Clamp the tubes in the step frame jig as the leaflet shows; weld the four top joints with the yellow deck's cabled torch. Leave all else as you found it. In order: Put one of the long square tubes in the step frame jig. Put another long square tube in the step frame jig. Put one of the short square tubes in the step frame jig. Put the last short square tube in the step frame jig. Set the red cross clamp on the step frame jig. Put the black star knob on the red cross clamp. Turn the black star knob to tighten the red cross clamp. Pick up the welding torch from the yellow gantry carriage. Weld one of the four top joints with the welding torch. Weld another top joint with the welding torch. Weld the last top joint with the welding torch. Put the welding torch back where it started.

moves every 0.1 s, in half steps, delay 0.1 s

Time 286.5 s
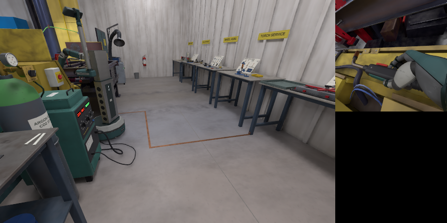C525 R046613781427550454476545586035t512524624i521573626m504574625e152511768

R508484502501502504500t510528491i499478494m500489497
R518472502498502508500
R528460503499504513500
R533452502497506517500
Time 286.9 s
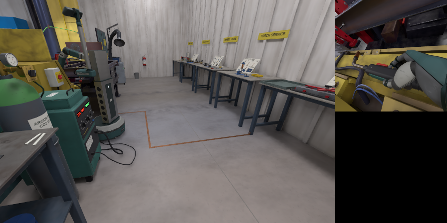C525 R049609781423546455475544587035t514524624i521574626m504574626e153507767

R534446501498506518500
R535446503499506520500
R537448502498506523500
R537450502498506523500
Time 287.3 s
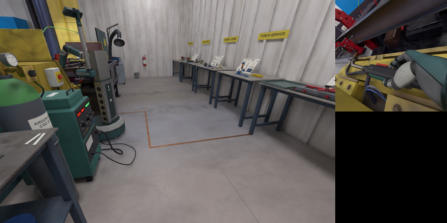C525 R056598781416534457472541587035t514524624i521573626m504574626e157498767

R537450502498506523500
R537450502498504523500
R537452502499504524500t509527491i499478493
R535452503499504524500
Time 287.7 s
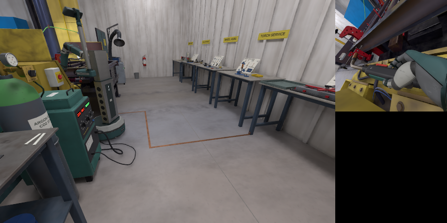C525 R063588781410519460469537587035t514524624i521573626m503574626e161492767

R535450503499504524500
R533450502499504524500
R533448502502502525500
R530448502504502524500
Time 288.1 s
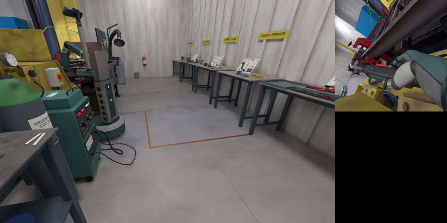C525 R070578782408504462465531588034t515524624i520573625m503574626e163489767

R528448503504502524500
R526450502501502523500
R521460503500502519500
R514472503502502513500
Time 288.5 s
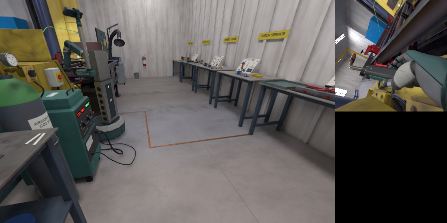C525 R076569782408491463462524589034t515524624i520573625m503574626e165487767

R507482503
hold
R499492503499500503500
hold
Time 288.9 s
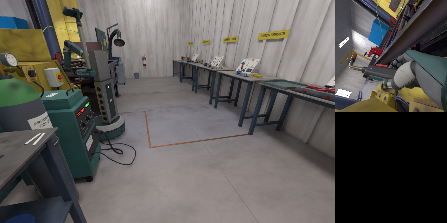C525 R077567782408488463461522589034t515524624i520573625m503574626e165487767

Rt507526492m501489496
hold
R501492502
R508484502501500504500
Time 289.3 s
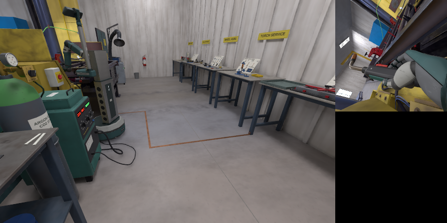C525 R077567782408488463461522589034t515524624i520573625m503574625e165487767

R516472502501502512500
R526456502502502518500
R534442501503502522500
R540434502502502525500
